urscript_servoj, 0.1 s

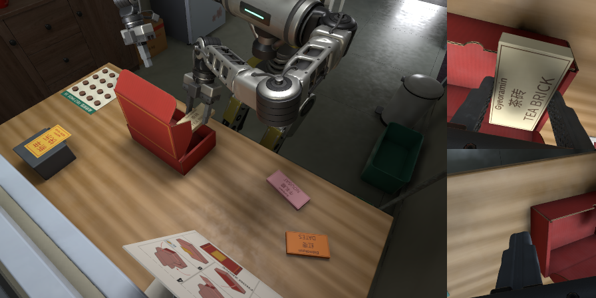R joints 114 87 -116 124 -72 68 -165, 346 -271 160, 9 43 -90, -34 86 38, 0. L joints 90 16 -98 120 68 -92 115, 356 15 120, 33 6 -94, -16 99 0, 58. Torso joints 382. Base. Camera 687 496 699, -41 -45 -79, -74 67 1
servoj([1.9849, 1.5135, -2.0282, 2.1681, -1.2610, 1.1839, -2.8848]) # right
rq_move(255) # right
servoj([1.5649, 0.2748, -1.7084, 2.1000, 1.1893, -1.5990, 2.0084]) # left
rq_move(121) # left
set_torso([0.382])
set_base([0.000, 0.000, 0.0000])

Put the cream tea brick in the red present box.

servoj([1.9892, 1.5133, -2.0246, 2.1700, -1.2577, 1.1891, -2.8809]) # right
servoj([1.5767, 0.1794, -1.7047, 2.0055, 1.2048, -1.5919, 2.0107]) # left
rq_move(127) # left
set_torso([0.381])
set_base([0.000, 0.000, 0.0001])
